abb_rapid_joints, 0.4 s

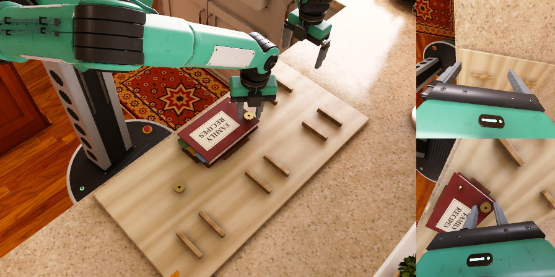R joints 115 -2 -125 92 -62 57 126, 530 86 983, 0 -1 -100, 75 67 0, 37. L joints 108 63 -113 112 -86 80 129, 533 344 1013, 1 0 -100, 99 -14 1, 110. Torso joints 673. Base. Camera 830 -474 1751, -36 46 -82, 79 62 0
T_ROB_R: MoveAbsJ [114.7,-2.4,-125.3,91.7,-61.9,56.8,125.8], vmax, fine, tool0;
T_ROB_R: g_MoveTo 36.9;
T_ROB_L: MoveAbsJ [107.5,62.5,-113.2,111.8,-85.9,79.6,129.2], vmax, fine, tool0;
T_ROB_L: g_MoveTo 110.0;
Set_torso [673.0];
Set_base [0.0,0.0,0.0];

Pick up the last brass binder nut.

T_ROB_R: MoveAbsJ [115.2,5.8,-122.2,98.1,-66.5,60.1,100.1], vmax, fine, tool0;
T_ROB_L: MoveAbsJ [107.5,62.4,-113.2,111.8,-85.8,79.6,129.2], vmax, fine, tool0;
